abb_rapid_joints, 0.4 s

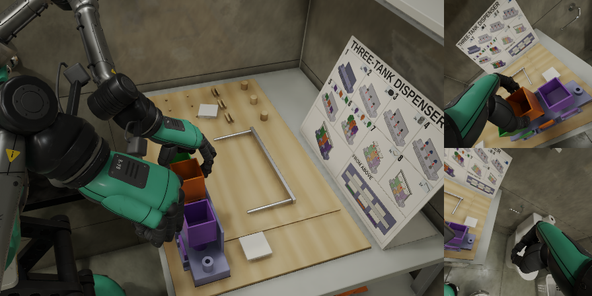R joints 133 91 -73 139 94 -113 68, 313 -317 323, 0 1 -100, 90 -44 -1, 0, tips 15 37 123, 18 48 125, 7 44 68, -10 41 61, -22 40 55. L joints 130 8 -105 109 79 -73 98, 422 -112 179, 1 -1 -100, -99 11 -1, 51, tips 16 -13 125, 24 -79 125, 6 -79 125, -10 -43 56, -22 -42 51. Torso joints 231. Base. Camera 268 -615 729, 30 67 -68, 91 -41 0
T_ROB_R: MoveAbsJ [133.0,90.5,-72.7,139.2,93.7,-113.1,68.4], vmax, fine, tool0;
T_ROB_R: g_MoveTo 0.0;
T_ROB_R: Set_thumb [15.2,36.8,122.6];
T_ROB_R: Set_index [17.6,48.5,124.7];
T_ROB_R: Set_middle [6.7,44.1,68.4];
T_ROB_R: Set_ring [-9.8,41.2,60.8];
T_ROB_R: Set_little [-21.6,40.1,55.0];
T_ROB_L: MoveAbsJ [130.3,8.0,-104.7,108.7,79.1,-73.2,97.8], vmax, fine, tool0;
T_ROB_L: g_MoveTo 50.6;
T_ROB_L: Set_thumb [15.9,-13.3,124.5];
T_ROB_L: Set_index [23.9,-78.9,125.3];
T_ROB_L: Set_middle [6.4,-78.9,125.3];
T_ROB_L: Set_ring [-10.0,-43.2,55.7];
T_ROB_L: Set_little [-22.1,-42.3,50.9];
Set_torso [231.2];
Set_base [0.0,0.0,0.0];

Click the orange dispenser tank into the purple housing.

T_ROB_R: Set_thumb [15.1,38.9,122.0];
T_ROB_R: Set_index [17.2,50.3,124.6];
T_ROB_R: Set_middle [6.7,44.1,68.7];
T_ROB_R: Set_ring [-9.9,41.1,61.2];
T_ROB_R: Set_little [-21.4,39.8,55.3];
T_ROB_L: MoveAbsJ [129.9,8.0,-105.0,108.8,78.5,-73.0,98.2], vmax, fine, tool0;
T_ROB_L: g_MoveTo 36.1;
T_ROB_L: Set_thumb [17.8,-36.2,120.5];
T_ROB_L: Set_index [22.7,-66.8,124.2];
T_ROB_L: Set_middle [6.2,-68.8,123.2];
T_ROB_L: Set_ring [-10.1,-43.5,55.7];
T_ROB_L: Set_little [-21.7,-42.3,50.8];
Set_base [-0.1,-0.1,0.0];
